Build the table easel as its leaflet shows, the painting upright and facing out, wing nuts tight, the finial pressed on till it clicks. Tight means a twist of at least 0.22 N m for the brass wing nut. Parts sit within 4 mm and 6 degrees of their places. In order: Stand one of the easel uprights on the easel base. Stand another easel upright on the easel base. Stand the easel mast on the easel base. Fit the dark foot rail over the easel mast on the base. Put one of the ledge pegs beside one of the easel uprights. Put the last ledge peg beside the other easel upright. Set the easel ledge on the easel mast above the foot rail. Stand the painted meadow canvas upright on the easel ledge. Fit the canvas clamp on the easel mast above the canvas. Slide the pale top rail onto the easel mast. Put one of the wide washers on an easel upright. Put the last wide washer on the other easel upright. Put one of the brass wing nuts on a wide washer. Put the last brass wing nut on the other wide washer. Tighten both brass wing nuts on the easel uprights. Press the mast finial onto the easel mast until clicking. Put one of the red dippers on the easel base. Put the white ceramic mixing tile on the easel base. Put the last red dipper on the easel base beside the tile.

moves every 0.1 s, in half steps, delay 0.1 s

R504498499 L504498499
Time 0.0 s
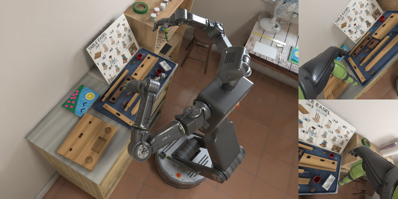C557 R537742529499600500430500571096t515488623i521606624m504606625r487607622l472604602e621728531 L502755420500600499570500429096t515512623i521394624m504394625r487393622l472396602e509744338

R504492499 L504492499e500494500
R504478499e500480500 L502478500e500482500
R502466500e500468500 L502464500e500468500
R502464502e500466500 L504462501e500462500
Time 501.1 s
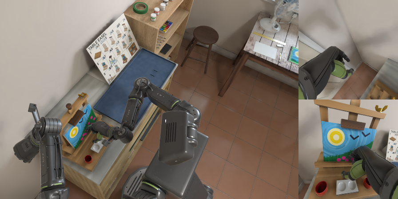C557 R446781368444582487439471574031t515514625i515578625m506543574r490540566l478539560e512750428 L400724326488598517581500558016t515474625i515432626m506456574r490459566l479461560e453688262

Ri500503500
R510496499
R534490485i500503500e493496493
R553484473498502500500i500501500e486496488
R551484473i500499500e486500486
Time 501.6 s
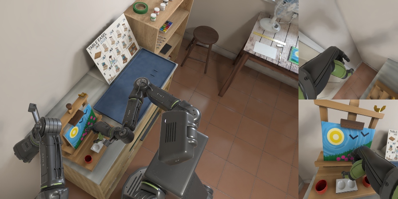C557 R450780366444582487440471574033t515514625i515581626m506543574r490540566l478539560e511749427 L400725327488598517582500558016t515474625i515432626m506456574r490459566l479461560e453688262

R536488481i500498500e491504489
R519494491
hold
hold
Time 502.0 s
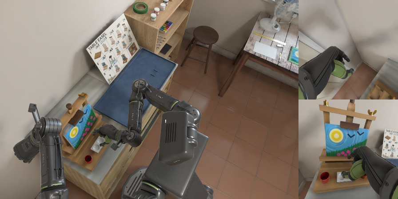C557 R456778363444582487440471575032t515514625i515580626m506543574r490540566l478539560e509750425 L400724326488598517582500558016t515474625i515432626m506456574r490459566l479461560e453688262

hold
hold
R502484514497494494500t500495500i500505500
R500468532492488489500
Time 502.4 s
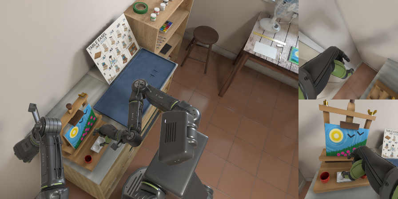C557 R456777364446583485438473574033t515513625i515580626m506543574r490540566l478539560e510749427 L400725326488598517582500558016t515474625i515432626m506456574r490459566l479461560e453688262

R503454550488482487500
R508450559486480486500
R513450567484478486500e598466572
R518452574483476490500e616472567
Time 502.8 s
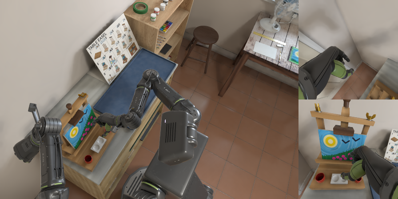C557 R457767376459586469426488566039t515510625i515584626m506543574r490540566l478539560e528742443 L400724327488598517582500558016t515474625i515432626m506456574r490459566l479461560e453688262

R525458581483478494500e629482560
R531470583483480496500e629492544
R533482584484480500500e629498529
R534494586484482502500e625500518
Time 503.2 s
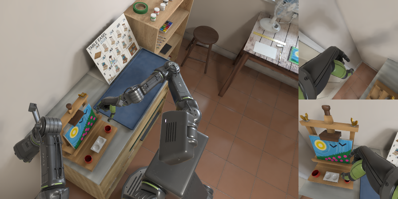C557 R463760394468582453416498554039t515510625i515584626m506543574r490540566l478539560e556739453 L400724327488598517582500558016t515474625i515432626m506456574r490459566l479461560e453688262

R532502587485486506500
R527508581485488508500
R520512572487490508500
R512510559489494506500
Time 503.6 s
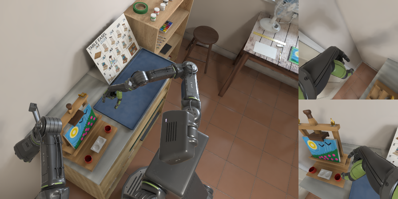C557 R469762412469574441411499546039t515510625i515584626m506543574r490540566l478539560e577740454 L400724327488598517582500558016t515474625i515432626m506456574r490459566l479461560e453688262

R507510541490496503500
R503508526494496503500
R501502510
R502498502
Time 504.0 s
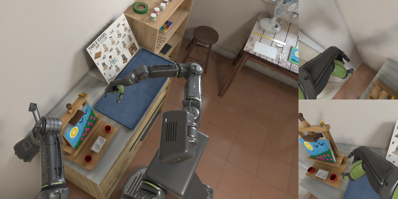C557 R470763418469571436410500543039t515510625i515584626m506543574r490540566l478539560e581740453 L400724327488598517581500558016t515474625i515432626m506456574r490459566l479461560e453688262

hold
hold
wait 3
R499498496
R499498494
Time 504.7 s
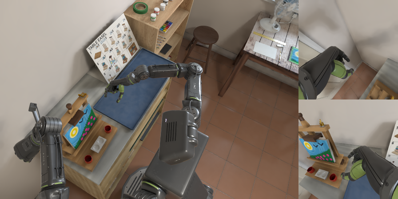C557 R470764418469571436410500543039t515510625i515584626m506543574r490540566l478539560e581740453 L400724327488598517582500558016t515474625i515432626m506456574r490459566l479461560e453688262

hold
hold
hold
R493482475504500497500t500505500i500496500
R484464452510502497500
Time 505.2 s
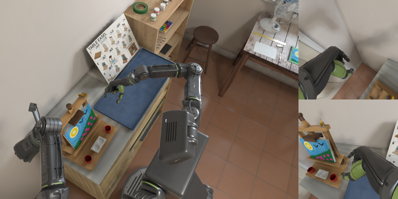C557 R469763418470571437410500543039t515510625i515584626m506543574r490540566l478539560e579740453 L400724327488598517582500558016t515474625i515432626m506456574r490459566l479461560e453688262

R475458433514502496500t500501500i500500499
R471458417517504494500t501509499i501491499m500500499r500500499l501501499
R470466407519508493500t500499500i500499500m499500500r500501500l501500500e395480500
R471480403522510497500t501509499i501490500m500500499r500500499l500500499e388474491
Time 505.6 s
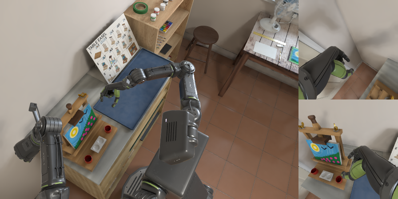C557 R464755402471579446411499546028t515517624i516577625m506543574r490540566l479539559e561737454 L400724327488598517581500558016t515474625i515432626m506456574r490459566l479461560e453688262

R471498399524514499500t500497500i499503500m500500501r500500501l500500501e374476480
R471516403522518501500
R474538411521522505500i499505500
R477552418519524510500
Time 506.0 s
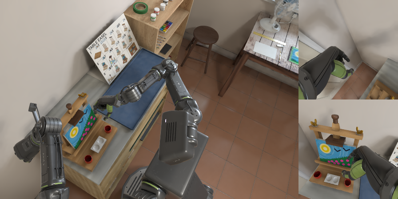C557 R457757382466587464417490555030t515515624i515579625m506543574r490540566l479539560e533734446 L400724327488598517581500558016t515474625i515432626m506456574r490459566l479461560e453688262

R479566432516526512500
R481572444512526515500l500500499e410540433
R485566462506522515500e438540444
R489556477504518514500
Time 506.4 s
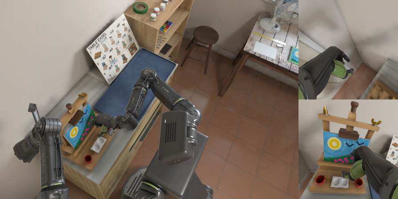C557 R451772368452586481430476568032t515514624i515579625m506543574r490540567l479539560e514742432 L400724326488598517581500558016t515474625i515432626m506456574r490459566l479461560e453688262

R495540491502514512500
R497522496499508508500
R500510500
hold
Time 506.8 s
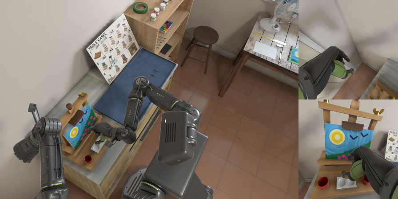C557 R449780366444582486439471573032t515514624i515579625m506543574r490540566l478539559e511748427 L400724326488598517582500558016t515474625i515432626m506456574r490459566l479461560e453688262

hold
R502498500
hold
R497498504
R493500507500502502500
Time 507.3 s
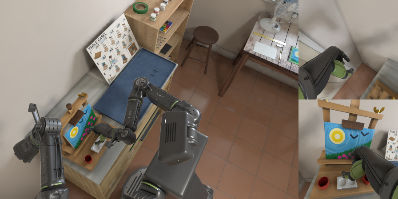C557 R449780366445582486439471573032t515514624i515579625m506543574r490540566l478539559e511748428 L400724326488598517582500558016t515474625i515432626m506456574r490459566l479461560e453688262

R491500507
R491500507
R491500507
R493500507
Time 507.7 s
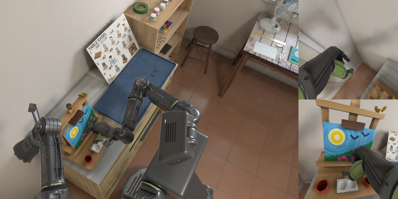C557 R446781368444582487439470574032t515514624i515579625m506543574r490540566l478539559e511748428 L400724326488598517582500558016t515474625i515432626m506456574r490459566l479461560e453688262

R495500505498500500500
R497500504
hold
hold
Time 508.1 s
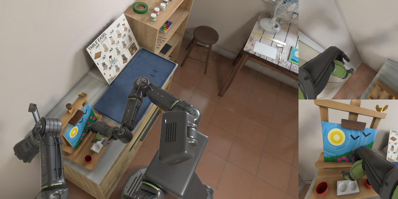C557 R445781368444581486439471574032t515514624i515578625m506543574r490540566l478539559e512749428 L400724326488598517581500558016t515474625i515432626m506456574r490459566l479461560e453688262

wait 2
Ri500502501
hold
Ri500503500
R512494496t500495500i500508500e498492498 Lt500510500i500490500
R531488490i500509500e498492500 Lt500516500i500484500
R545480492499498496500i500504500e503490506
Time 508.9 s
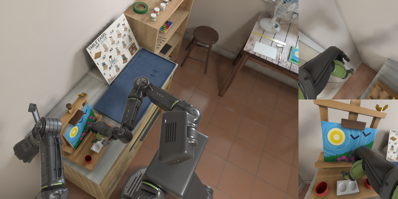C557 R446780368444582486440471574037t515512624i515584626m506543574r490540567l478539559e511748428 L400724326488598517582500558023t515479625i515426626m506456574r490459566l479461560e453688262

R549470506497492492500i500499499e522482525
R542460529492486489500i500498500e549472548
R530454557490482483500i500499500e582466574
R523452580485478482500e613464580
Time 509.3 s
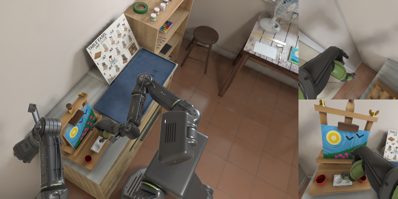C557 R456774371451585479432478570040t515509624i515585625m506543574r490540566l478539559e522742439 L400724326488598517582500558039t515490625i515416626m506456574r490459566l479461560e453688262

R524454590482476486500e635466575
R529458595481476490500
R533468595477476493500
R535476594476478499500
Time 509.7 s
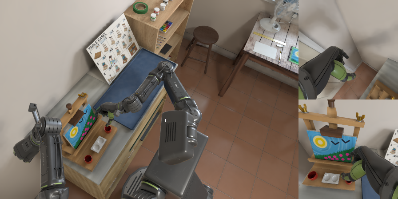C557 R461765391466585460419495559040t515509624i515584625m506543574r490540567l478539559e553737453 L400725327488598517582500558039t515490625i515416626m506456574r490459566l479461560e453688262

R536490592476480505500
R532498587479484509500
R524502577483488508500
R516504558487492508500
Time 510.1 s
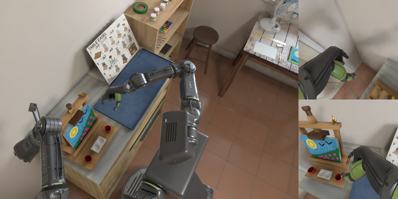C557 R468763410469575442412501547040t515509624i515584625m506543574r490540567l478539559e577738454 L400724327488598517582500558039t515490625i515416626m506456574r490459566l479461560e453688262

R509506539491494507500
R507504521
hold
R502498498500500500500
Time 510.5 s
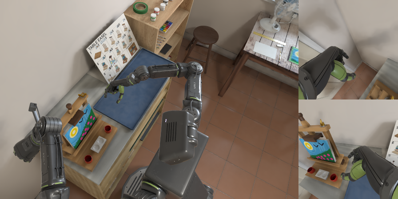C557 R470764418469571437410500544040t515509624i515584625m506543574r490540567l478539559e582739453 L400724327488598517582500558039t515490625i515416626m506456574r490459566l479461560e453688262

hold
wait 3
L499498496
hold
hold
